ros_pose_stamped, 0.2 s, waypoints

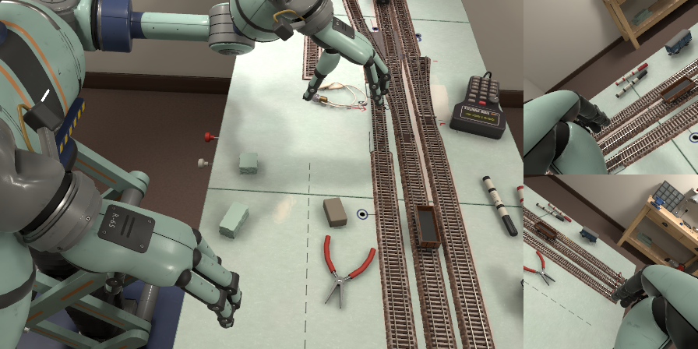R 423 -366 249, 0 0 -100, 100 0 0, 96, tips 15 -12 123, 21 106 124, 4 106 125, -13 107 122. L 615 51 175, 0 0 -100, -100 0 0, 96, tips 15 12 123, 21 -106 124, 4 -106 125, -13 -107 122. Camera 538 -591 672, -7 67 -74, 100 9 -1
right_pose: {position: {x: 0.4226, y: -0.3661, z: 0.2489}, orientation: {x: 0.707, y: 0.707, z: -0.002, w: 0.000}}
right_gripper: {position: 0.0960}
right_thumb: {thumb_x: 0.0149, thumb_y: -0.0120, thumb_z: 0.1231}
right_index: {index_x: 0.0211, index_y: 0.1056, index_z: 0.1243}
right_middle: {middle_x: 0.0039, middle_y: 0.1063, middle_z: 0.1253}
right_ring: {ring_x: -0.0126, ring_y: 0.1067, ring_z: 0.1216}
left_pose: {position: {x: 0.6146, y: 0.0512, z: 0.1751}, orientation: {x: -0.707, y: 0.707, z: 0.000, w: 0.000}}
left_gripper: {position: 0.0960}
left_thumb: {thumb_x: 0.0150, thumb_y: 0.0120, thumb_z: 0.1231}
left_index: {index_x: 0.0211, index_y: -0.1056, index_z: 0.1242}
left_middle: {middle_x: 0.0040, middle_y: -0.1062, middle_z: 0.1253}
left_ring: {ring_x: -0.0126, ring_y: -0.1069, ring_z: 0.1215}

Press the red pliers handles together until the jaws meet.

right_pose: {position: {x: 0.4223, y: -0.3664, z: 0.2481}, orientation: {x: 0.707, y: 0.707, z: -0.002, w: 0.000}}
left_pose: {position: {x: 0.6144, y: 0.0521, z: 0.1752}, orientation: {x: -0.707, y: 0.707, z: 0.000, w: 0.000}}
